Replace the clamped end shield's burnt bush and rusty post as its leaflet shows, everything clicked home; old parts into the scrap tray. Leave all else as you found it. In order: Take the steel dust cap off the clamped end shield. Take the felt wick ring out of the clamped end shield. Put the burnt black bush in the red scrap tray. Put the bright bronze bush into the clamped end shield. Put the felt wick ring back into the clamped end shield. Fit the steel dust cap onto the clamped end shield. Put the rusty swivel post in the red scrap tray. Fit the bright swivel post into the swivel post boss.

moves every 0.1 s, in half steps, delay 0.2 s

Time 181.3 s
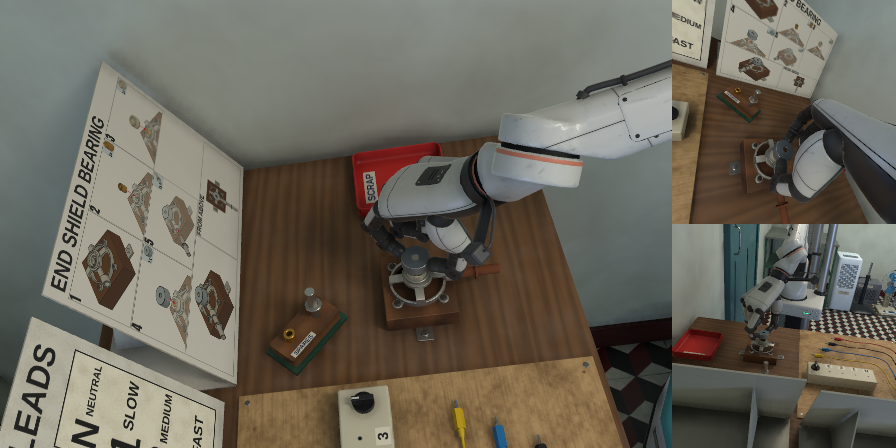C550 R505690387497600502415496553016t524541654i525593655m509564589r486561579l469559572e638601373

R483464507t502515495i502485495
R458468514t502513495i502487495
R433488523t501512496i502488496
R412520530t501511496i501489496
R401546533t501510496
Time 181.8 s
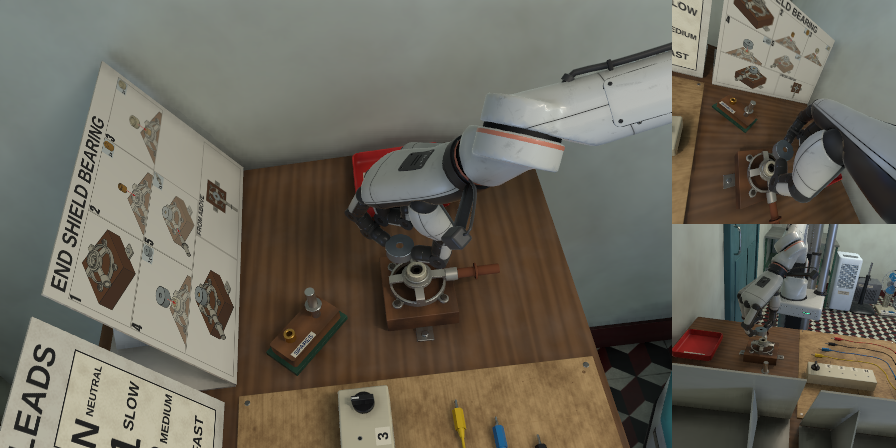C550 R499685389497600502415497553017t525541654i525593656m509564589r486561579l469559572e635603373

R409568531i502490496
R423578525
R450574517
R474560511t500509497i501490496
R488538505
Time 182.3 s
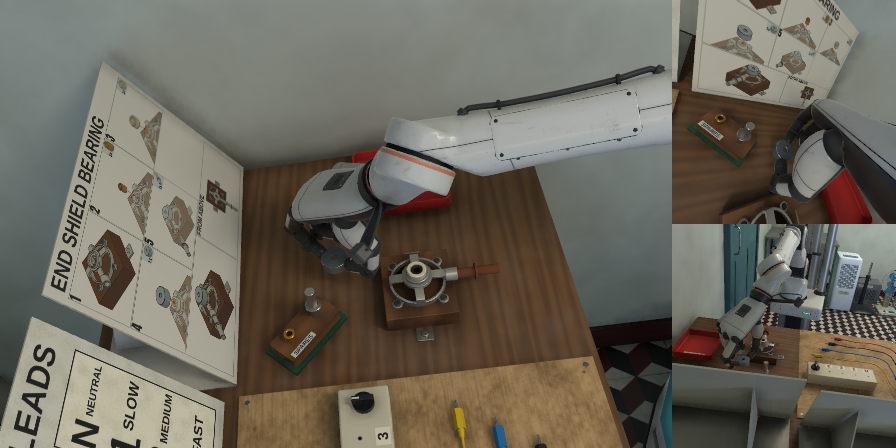C550 R475703397499600501415499553017t525541654i525594656m509564589r486561579l469559572e609630377

R497526501
hold
R502502501
hold
hold
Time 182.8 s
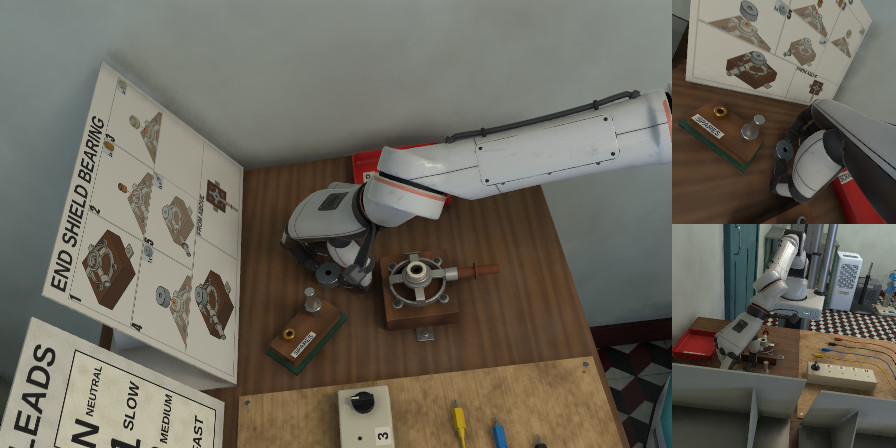C550 R473709398497600502415497553017t524540654i524594656m509564589r486561579l469559572e608632377

Rt500507498i501493498
Rt500502499i500497499
R502498501500502500500t500499500i500501500
Rt500499500
Rt500499500i500502500
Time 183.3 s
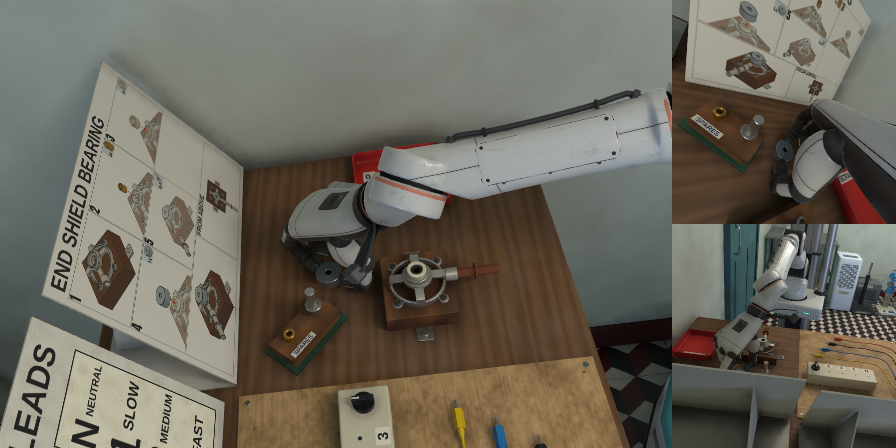C550 R473709398497600502416496553018t524539654i524594657m509564589r486561579l469559572e608632377

R503496499t500498500i500502500
R503486499t500496500i500503499
R502474501500498500500t500497500
R504464500m500499504r500499502l500499502
R510460498m500498509r500500505l501496504
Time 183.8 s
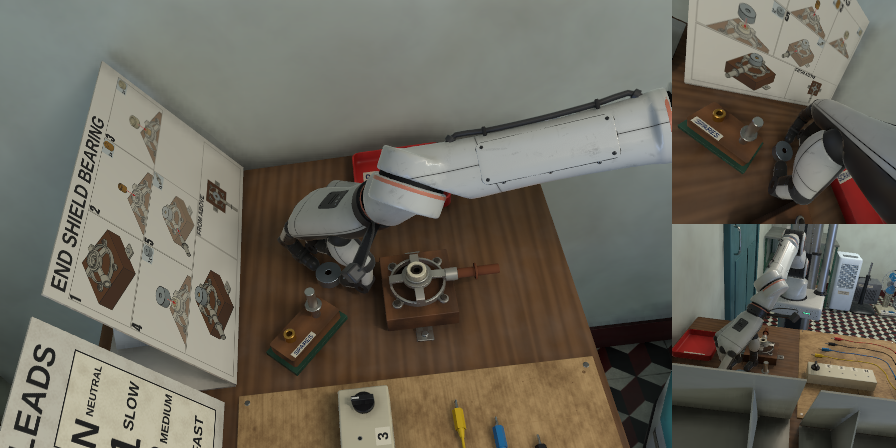C550 R473708398497600502416497554024t524536654i524598656m509564589r486561579l469559572e608632377

R527446492m500497511r500499506l501498507
R549436485m500500509r500499504l501499504
R573434478m500500507r500496506l501500502
R589444473m500501504r500497505l500500502
R596458472r500498505l500500502
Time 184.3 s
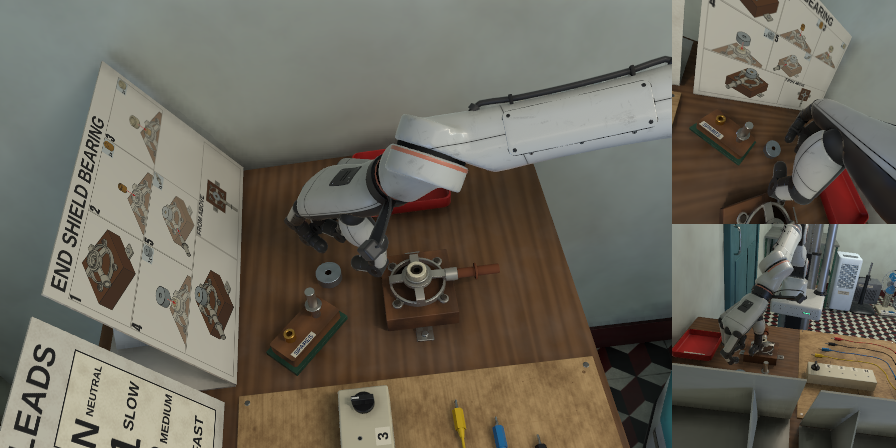C550 R480694395496600502415496553024t524535654i524599656m509562602r486560586l469556579e614622376

R594472473m500500501r500500503l500500502
R575498479r500500503l501500502
R552518487l501500502
R529530493l501500503
R513526498
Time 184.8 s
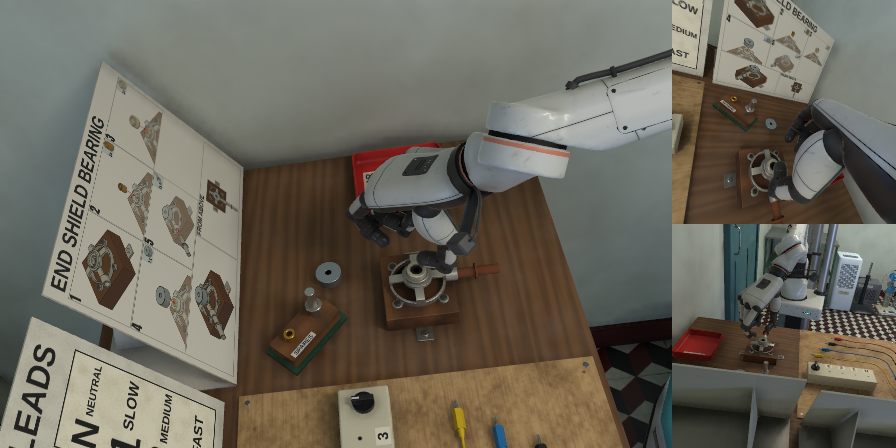C550 R503687388496600502416495553024t524535654i524599656m509562605r486557593l470556582e636603373

R504522500
R503518499
R502510501
R502504501
hold
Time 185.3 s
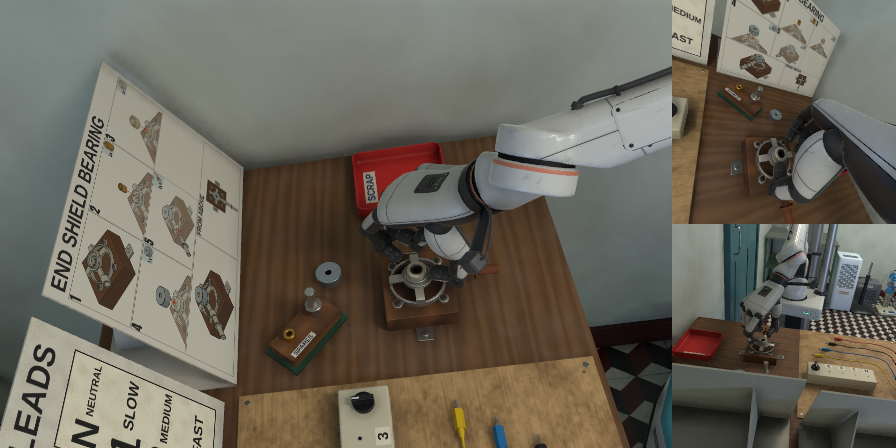C550 R505694387497600502415496553024t524535654i524599656m509562605r486557594l470556584e637602373

hold
Rt500506501i500496501
hold
Rt500504500i500495500
Rt500502500i500495500
Ri501495500
Rt500501500i501495500
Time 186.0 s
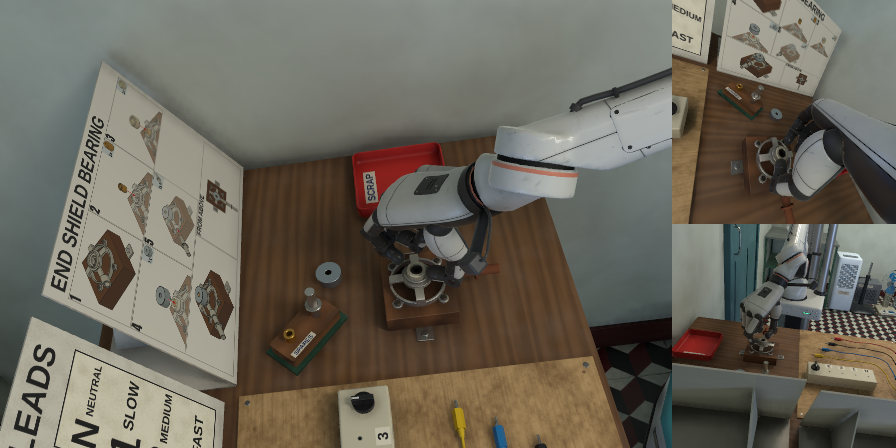C550 R505694387497600502415497553017t524540655i524595657m509562605r486557594l470556584e637602373

Rt500502500i501495500
Rt500503500i500495500
Rt500504500i500495500
Rt500504500i500495500
Rt500499499i500499499
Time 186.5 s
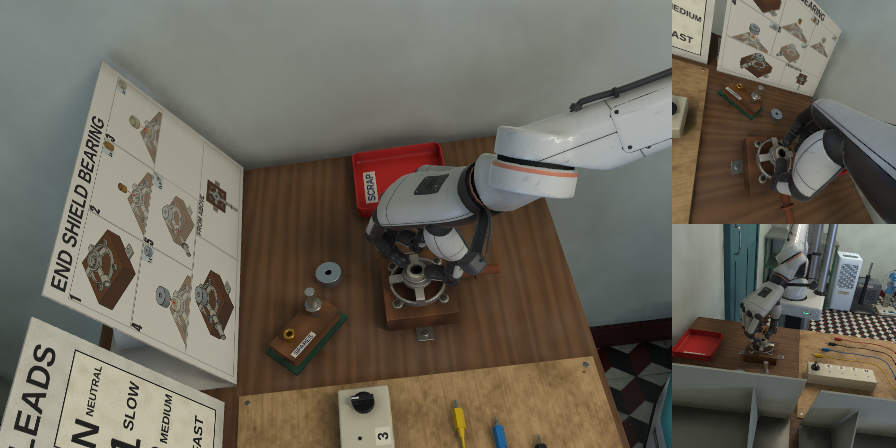C550 R505694387497600502415497553010t524543655i525587657m509561605r486557594l470556584e637602373

Rt501502498i501496498m500500499r500500499l500500499
R502494501m500500496r500501496l500500497
R502482501t500504499i500495499m500500496r500500496l500500496
R504470502t500505499i501495498m500500495r500500496l501501496
R507464504i501495498m500500495r500500496l501501496
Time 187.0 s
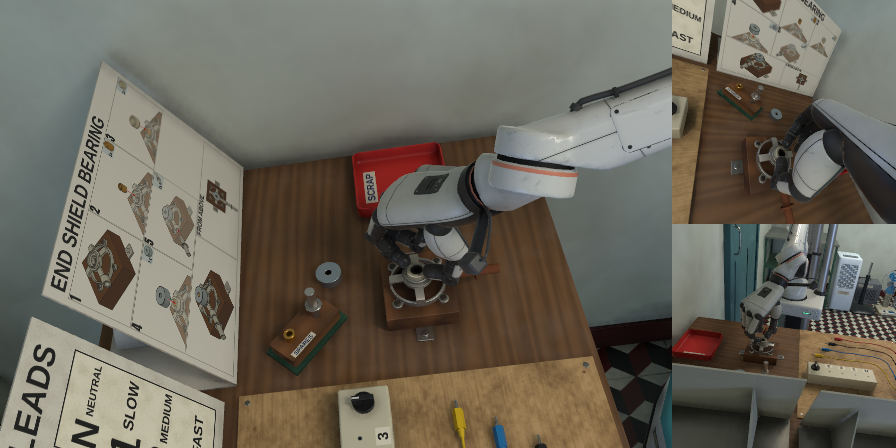C550 R505694387497600502415497553008t525544654i526585657m509561603r486557592l470556583e637602373

R514468512m500500496r500500496l501501497
R530480525m500500496r500501496l500501497
R546502541m500500496r499501496l500501497
R559524554
R565546557t501506497i501495497m500501497r499501497l500501497
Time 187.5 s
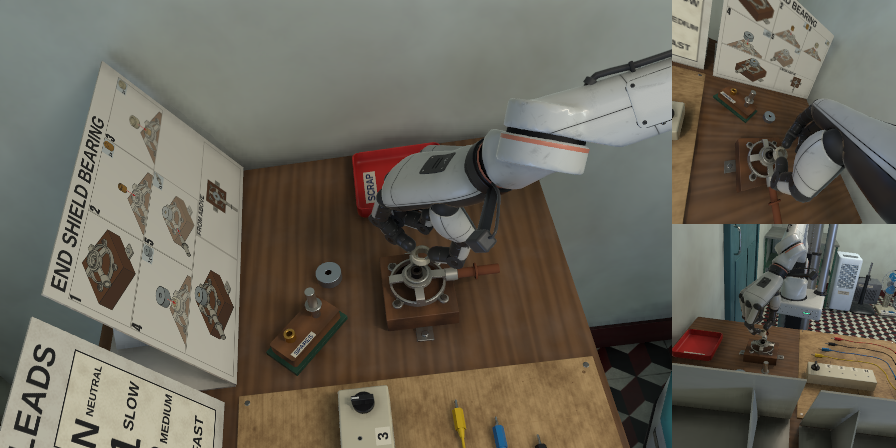C550 R508687390497600502415496553008t524544655i526584657m509562596r486557586l470557577e641599374

R561562551t501507497i501494497m500501497
R547564539t501508497i501493497m500501497r500502498
R529556522t501509496i501492496m500501498r500502498
R513542509500500500500t501510496i501491496m500501499
R505528503r500502499
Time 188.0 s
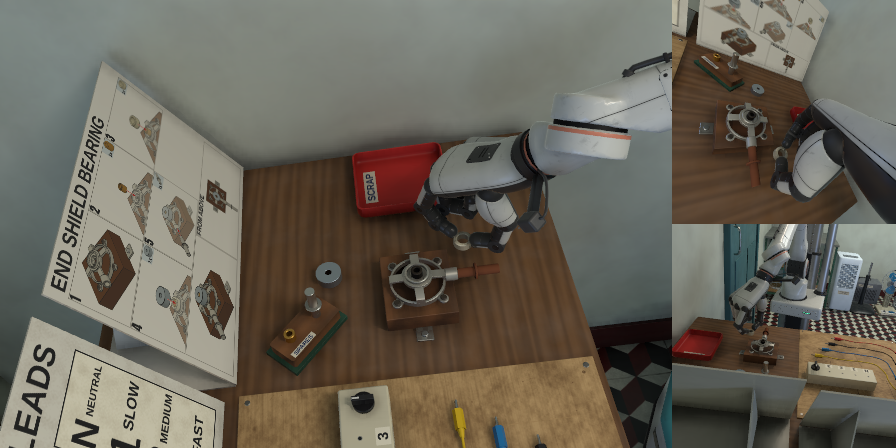C550 R524702404497600502415496553008t524544655i525584657m509563590r486559581l469559573e650595378

R504516502t501508497i501493497m500501499r500502499l500501499
Rt501505498i501495498
Rm500500501r499500500
Rl501499500
Rl501499501
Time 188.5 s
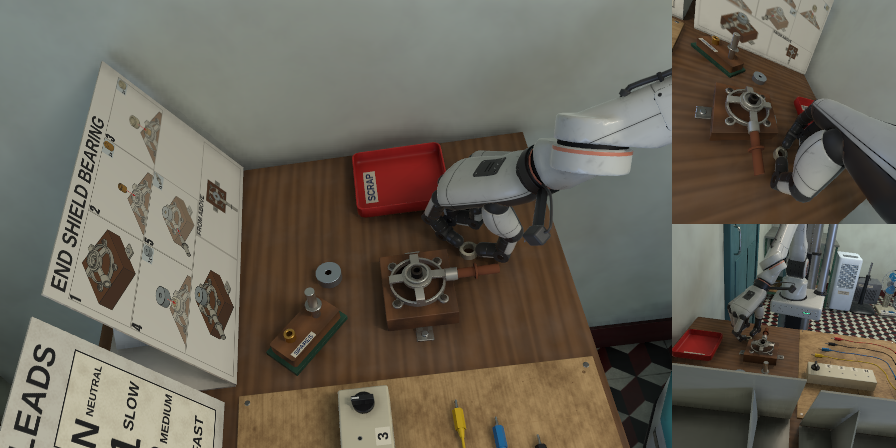C550 R525707404497600502415496553009t524544655i525584657m509564589r486562579l469560572e648596378

Rt500503499i500497499
Rt500501500i500499500m500500499l500501500
R502494501t500499500i500501500r500500499
R502482501t500498500i500502500
R498468499t500497500i500503500
R494454494i499505500m500499507r500500504l501498505
R481444481t500501500m500499508r500498505l502496507
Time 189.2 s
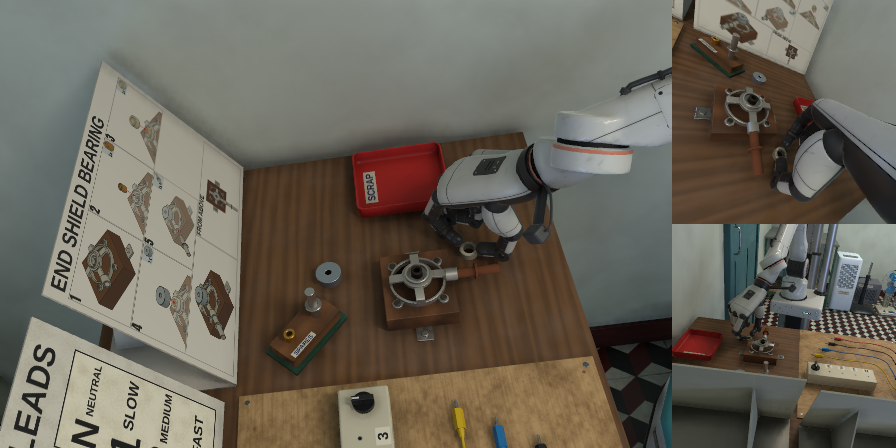C550 R525706404497600502415497553010t524543655i525585657m509564589r485561580l468560572e649596378

R459434462m500500508r500497509l501498505
R443434449i500501499m500500508r500499506l501497505
R434448440i500500499m500499507r500501505l501498504
R440472443m500499505r500500503l501499504
R451500456r500500503
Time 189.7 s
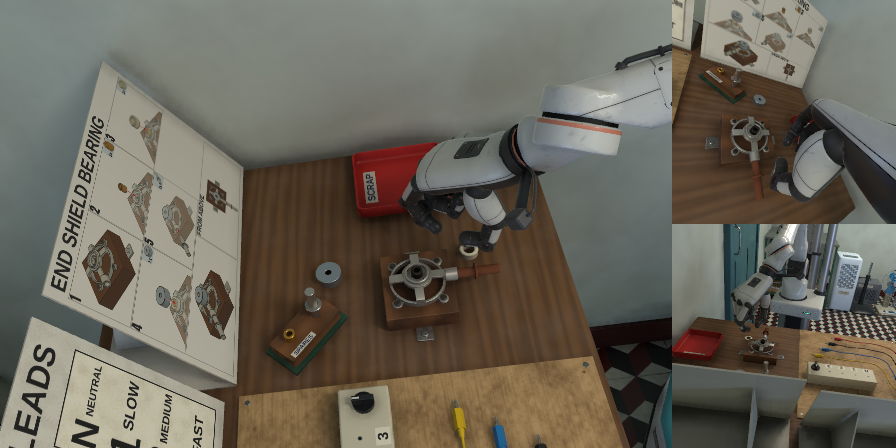C550 R516691397497600502415496553012t524543655i524590657m509563600r486558588l469556580e647596376

R469518472m500500502r500499502l500501502
R488526489
R499524497r500499501
R502524501r500499501
R502518501l501500500
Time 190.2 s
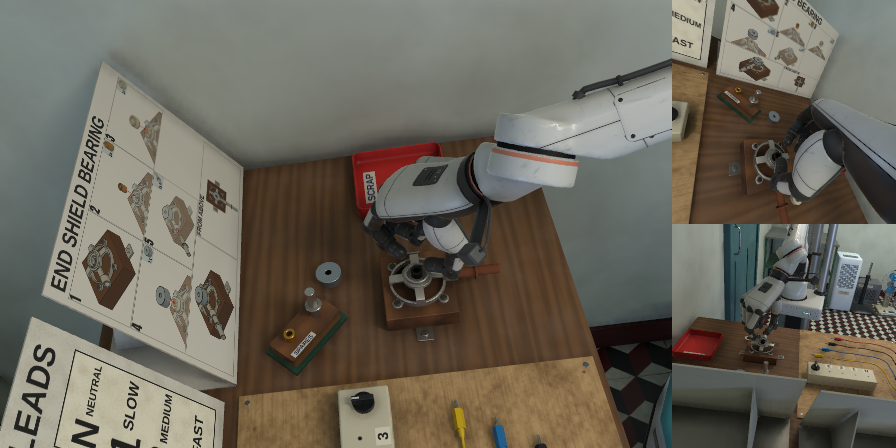C550 R505691387498600502415497553012t524543655i525590657m509562605r486558593l469555584e637602373

hold
hold
hold
hold
Rt500505499i500495500
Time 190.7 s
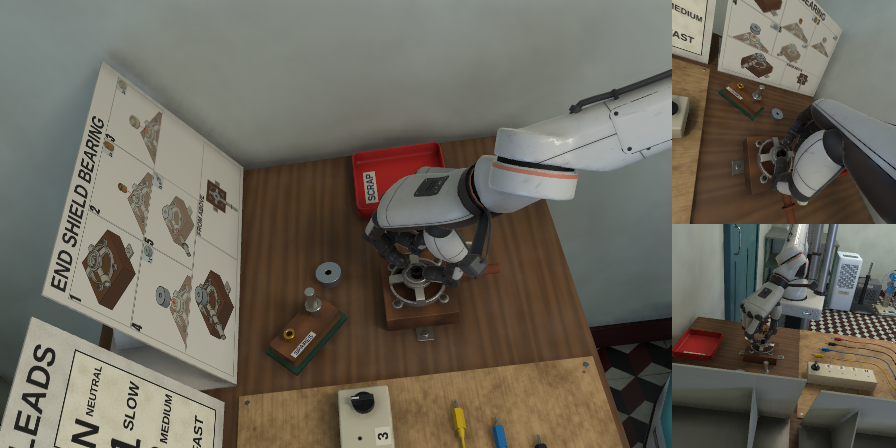C550 R505695387497600502415497553012t524543655i525590657m509562605r486557594l470555585e637602373

hold
Rt500504500i500495500
Rt500502500i501495500
Rt500502500i501495500
Rt500503500i501495500
Rt500503500i500495500
